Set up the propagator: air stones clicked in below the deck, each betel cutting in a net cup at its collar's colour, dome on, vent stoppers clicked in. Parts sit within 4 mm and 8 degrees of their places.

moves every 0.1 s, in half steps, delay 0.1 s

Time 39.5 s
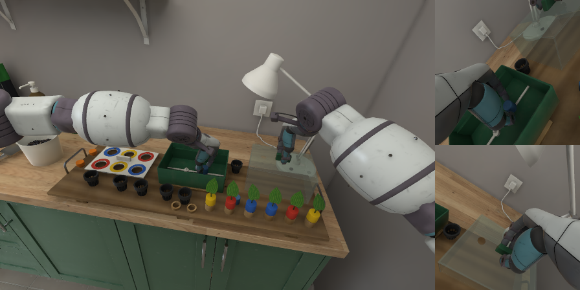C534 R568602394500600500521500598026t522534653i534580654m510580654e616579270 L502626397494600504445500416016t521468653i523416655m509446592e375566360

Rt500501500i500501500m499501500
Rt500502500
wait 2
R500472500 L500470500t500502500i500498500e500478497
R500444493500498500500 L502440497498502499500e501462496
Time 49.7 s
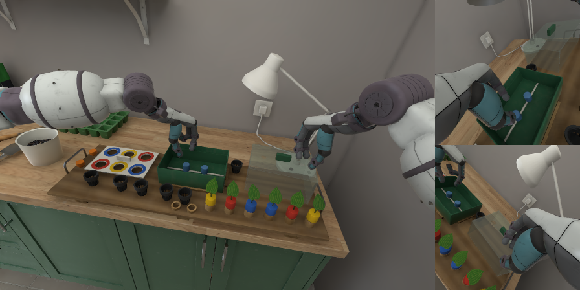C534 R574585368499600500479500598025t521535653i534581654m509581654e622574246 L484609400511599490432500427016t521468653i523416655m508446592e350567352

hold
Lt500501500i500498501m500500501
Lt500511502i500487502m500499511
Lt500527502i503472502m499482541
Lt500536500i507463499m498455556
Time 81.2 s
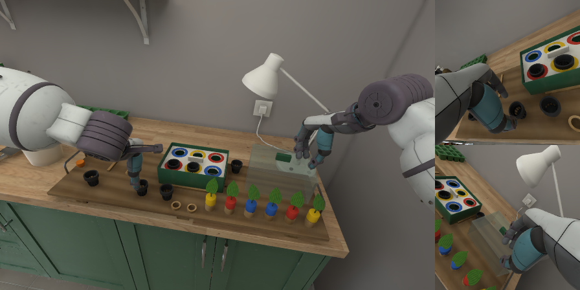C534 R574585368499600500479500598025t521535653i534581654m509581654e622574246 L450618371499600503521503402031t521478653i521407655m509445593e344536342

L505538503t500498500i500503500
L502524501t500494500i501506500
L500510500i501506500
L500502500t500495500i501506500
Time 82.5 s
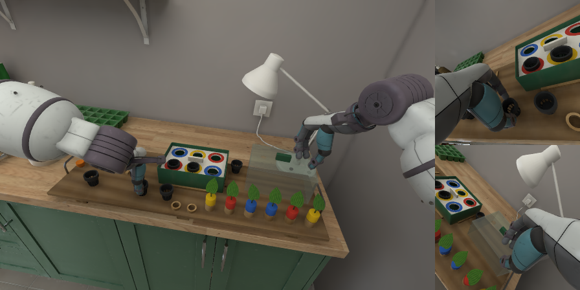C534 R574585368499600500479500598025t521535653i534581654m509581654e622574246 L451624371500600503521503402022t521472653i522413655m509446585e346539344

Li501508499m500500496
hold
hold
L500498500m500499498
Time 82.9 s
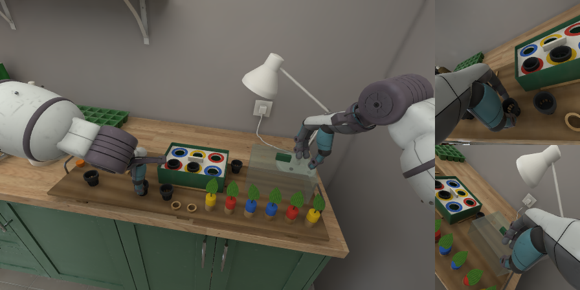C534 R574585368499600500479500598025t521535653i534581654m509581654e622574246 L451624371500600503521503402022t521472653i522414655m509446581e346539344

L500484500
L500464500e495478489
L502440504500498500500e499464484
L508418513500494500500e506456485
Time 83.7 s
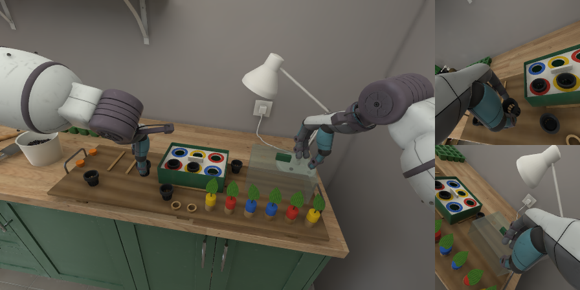C534 R574585368499600500479500598025t521535653i534581654m509581654e622574246 L456603379499600503533503406022t521472653i522414655m509445579e355528343

L558486588500468500500e595494532
L558492588500470500500e597500532
L558498588502470501500e599506530
L557506586502468501500e602514528
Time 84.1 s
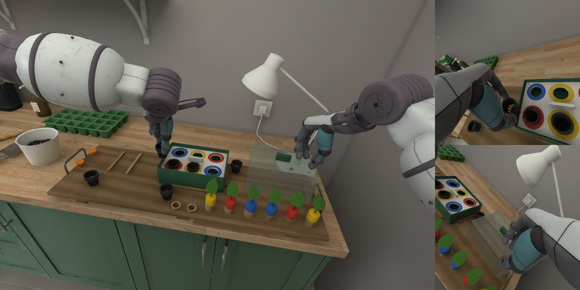C534 R574585368499600500479500598025t521535653i534581654m509581654e622574246 L468599397499600501553502415022t521472653i522414655m509445579e375527349

L549524573503474500500e589524526
L534538553503484500500e559528520
L517538532504492501500e535520513
Le515510506
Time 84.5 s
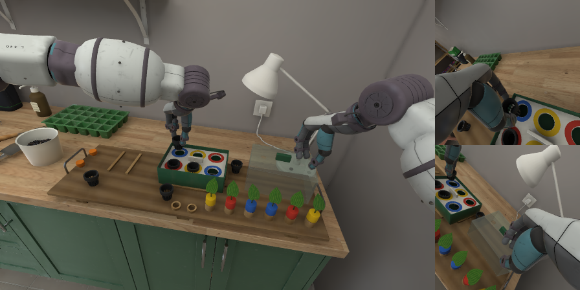C534 R574585368499600500479500598025t521535653i534581654m509581654e622574246 L477605410498600501566502425022t521472653i522414655m509445579e389532354

hold
L500500497501500498500
hold
L500512503498500503500
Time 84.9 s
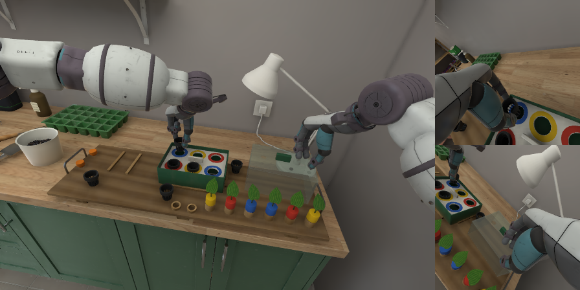C534 R574585368499600500479500598025t521535653i534581654m509581654e622574246 L477606411498600502567503426022t521472653i522414655m509445579e389532354

L497530505494500508500
L497542505490500510500
L499542504490500510500
L500532503493500507500
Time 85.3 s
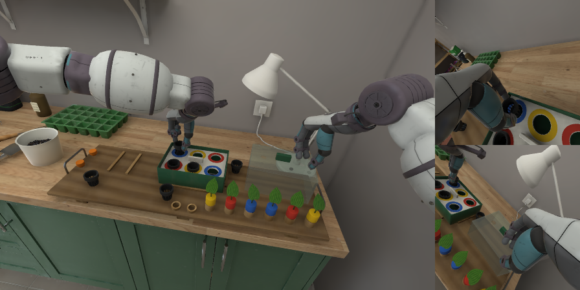C534 R574585368499600500479500598025t521535653i534581654m509581654e622574246 L476612412493600498567503426022t521472653i522414655m509445579e393536356

L500522500
L500510500
L503504502
L505502503t500496499i500504499
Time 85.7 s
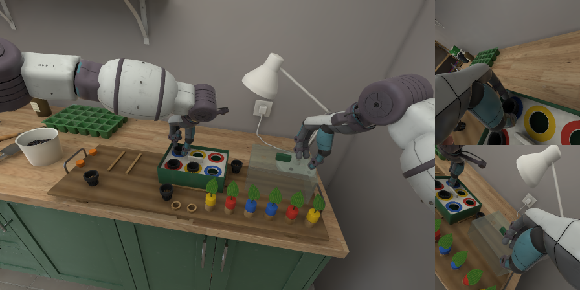C534 R574585368499600500479500598025t521535653i534581654m509581654e622574246 L476616412490599495567503426022t521472653i522414655m509445579e394538356

Lt501500500i500501500
L500500500t500501500i500499500
hold
Lt500501500i500499500
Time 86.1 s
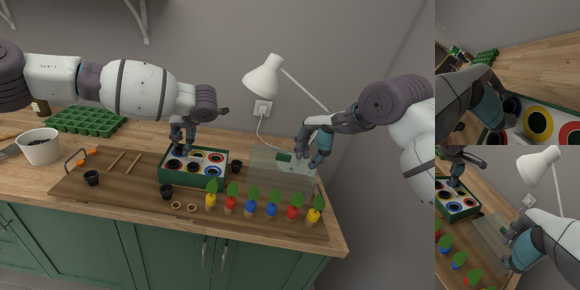C534 R574585368499600500479500598025t521535653i534581654m509581654e622574246 L477616412490599495567503426025t522474653i522412655m509445579e394538356

Lt500501500i500499500
Lt500504500i500496500
hold
Lt500502500m500501504
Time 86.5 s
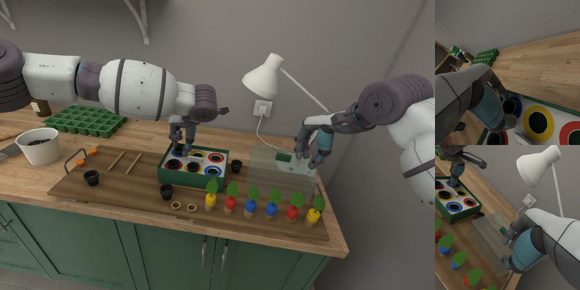C534 R574585368499600500479500598025t521535653i534581654m509581654e622574246 L477616412491599495567503426029t521476653i522409655m509445579e394538356

Lt500499500m500500507
Lm500500507
Lm499500508
Lm499500507
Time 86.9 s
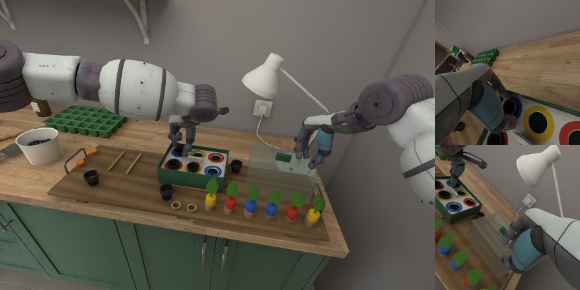C534 R574585368499600500479500598025t521535653i534581654m509581654e622574246 L477616412491599495567503426029t521476653i522408655m509445586e394538356

hold
Lm500500502
L502486501t500502500i499499499e505488496
L504462501e506476492
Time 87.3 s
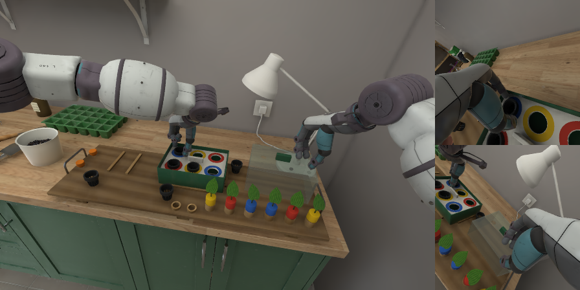C534 R574585368499600500479500598025t521535653i534581654m509581654e622574246 L477616412491599495567503426029t521476653i522408655m508446592e394538356

L522448496500510500500t500501500e510470490
L547454492501530498500e509476491
L570470488501544496500e511486495
L580486488502550494500e511494498
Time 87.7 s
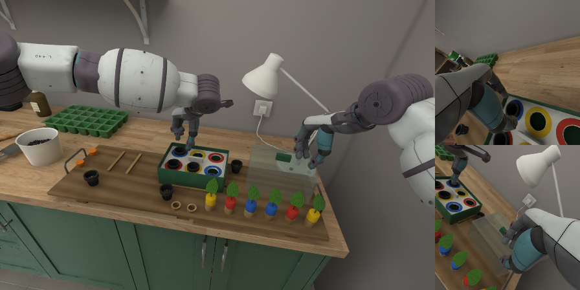C534 R574585368499600500479500598025t521535653i534581654m509581654e622574246 L483607411491600497556503417031t521478653i522407654m508446592e396533354

L584498488502554494500e509502501
L585504487502554494500e508508503
L584504488503554492500e507512505
L582506487501554491500e505518506
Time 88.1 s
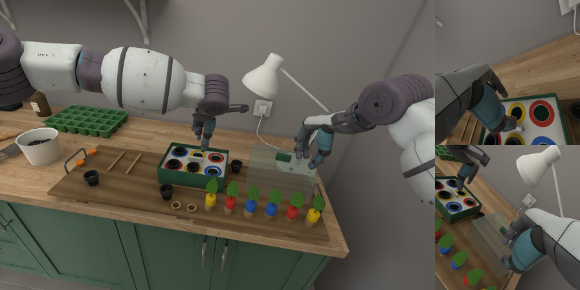C534 R574585368499600500479500598025t521535653i534581654m509581654e622574246 L501606409493600500523502403031t521478653i522407654m508446592e399534355

L582506487501554491500e507520507
L582506487500552493500e507522507
L576506490502548494500e511524508
L565506492502542494500e507524507
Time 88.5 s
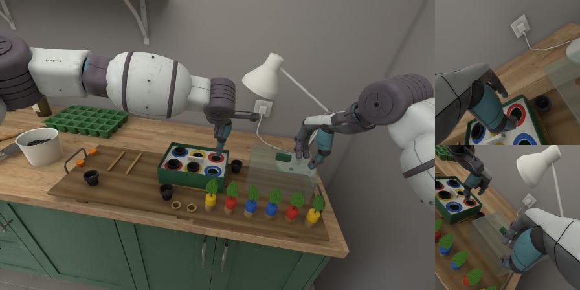C534 R574585368499600500479500598025t521535653i534581654m509581654e622574246 L518607406498600502486502401031t521478653i522407654m508446592e402538356

L543504494502528494500
L520502497501514496500
hold
L500500500500500497500
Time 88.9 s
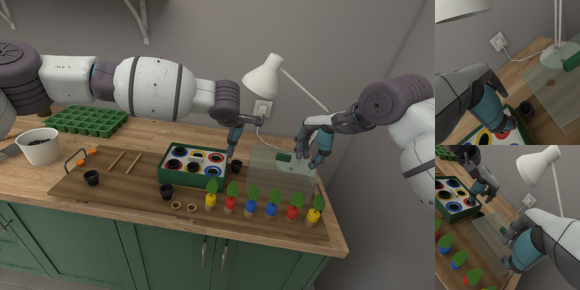C534 R574585368499600500479500598025t521535653i534581654m509581654e622574246 L525608405500600503469503405031t521478653i522407654m508446592e403540357

L500500500
L507512500
L517532500
L526550498
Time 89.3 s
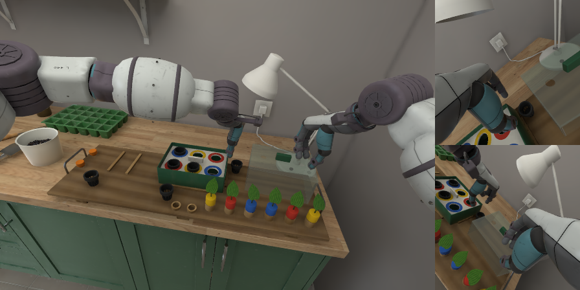C534 R574585368499600500479500598025t521535653i534581654m509581654e622574246 L526609405501600503469504405031t521478653i522407654m508446592e404542357

L527560500e530528506
L522558501e528524505
L513550499e517522504
L506534499t500496500i500503500
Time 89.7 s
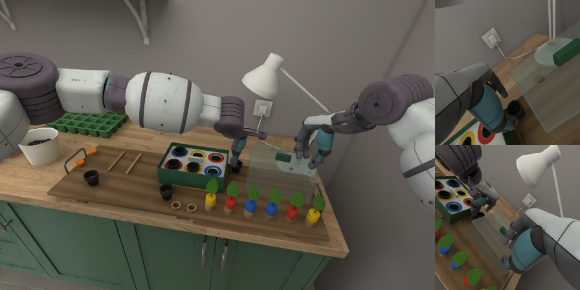C534 R574585368499600500479500598025t521535653i534581654m509581654e622574246 L531621405501600503469503405031t521478653i522407654m508446592e409547359

L500520500t500494500i500504500
hold
Lt500496500i501504500
Lt500496500i501504500
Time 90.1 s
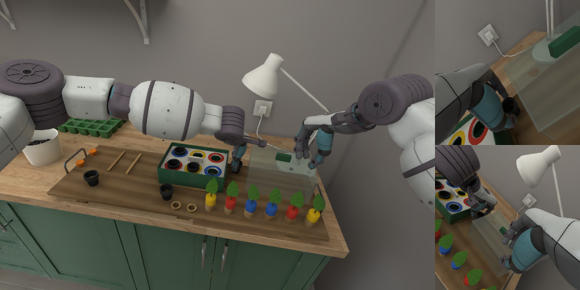C534 R574585368499600500479500598025t521535653i534581654m509581654e622574246 L531624405501600503469503405024t522472653i522410654m508446592e409549359

Lt500501500i500499500
Lt500497499i500502499m500500499
Lt500494499i500506499m500500496
L500498500
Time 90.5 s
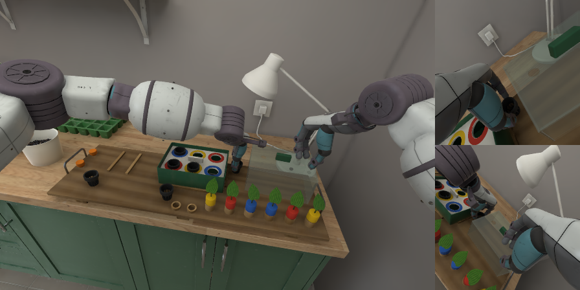C534 R574585368499600500479500598025t521535653i534581654m509581654e622574246 L531624405501600503469503405022t522471653i522411654m508446592e409549359

L500484500t500494499m500500496
L500464500t500494499i501506499m500500496
L500438500500502500500m500500496e497470493
L498418499500506500500m500500496e490460490
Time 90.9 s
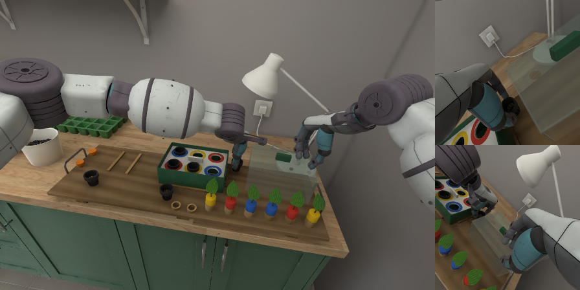C534 R574585368499600500479500598025t521535653i534581654m509581654e622574246 L531620405501600503469504405021t521470653i522412654m508446586e409546358

L491410499500518500500e474462492
L480422501499536502500m500500496e447476495
L465442505500550500500e427494500
L447468506498554499500e410512503
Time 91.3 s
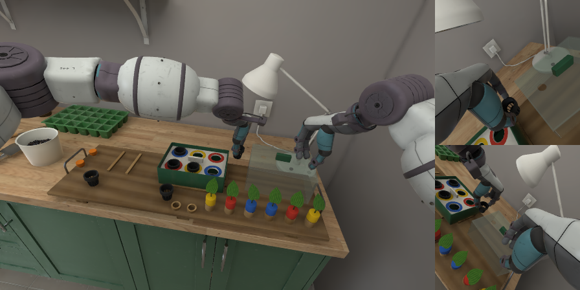C534 R574585368499600500479500598025t521535653i534581654m509581654e622574246 L529603405501600503453503412021t521470653i522412654m508446581e400540357

L434492507498554499500m500499498
L431512508498554499500
L439528506498548499500
L455538505498536499500
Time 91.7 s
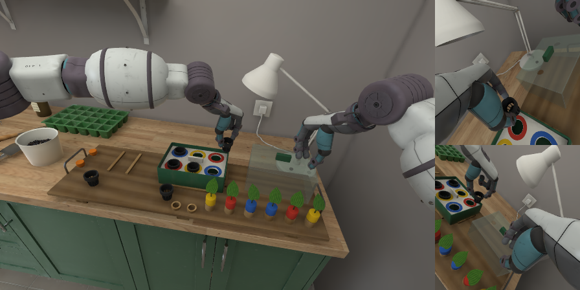C534 R574585368499600500479500598025t521535653i534581654m509581654e622574246 L516602406502600503424504436022t521470653i522412654m508445579e382548358

L473532503497522500500
L490518500497510500500
L498504499
hold
